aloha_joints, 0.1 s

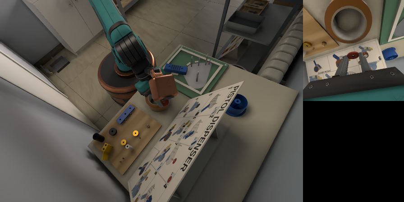R joints 23 4 100 12 45 -22, 763 -267 101, 54 -8 -84, 13 99 -1, 32. Camera 971 -441 605, -43 25 -87, 75 63 -19
[0.405, 0.072, 1.743, 0.202, 0.777, -0.385, 0.29]

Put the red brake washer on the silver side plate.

[0.324, 0.054, 1.741, 0.253, 0.812, -0.460, 0.21]
